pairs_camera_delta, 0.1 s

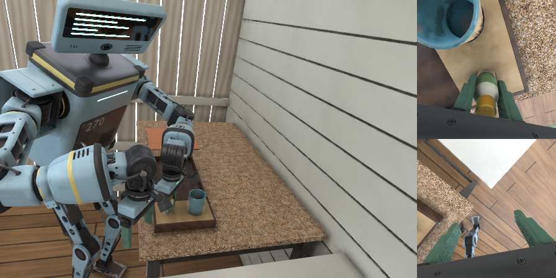R -187 244 701, -14 90 42, -35 35 -87, 87. L -141 237 943, -12 90 43, -34 37 -86, 32. Base. Camera 699, 13 -90 -43

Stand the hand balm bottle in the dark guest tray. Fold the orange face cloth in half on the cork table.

R: position x=+0 y=+0 z=+0 | L: position x=-1 y=+5 z=+3 rotation rx=-0.1 ry=+0.1 rz=+0.0 grip=-8 | base forward=+0 left=+0 turn_left=+0.0
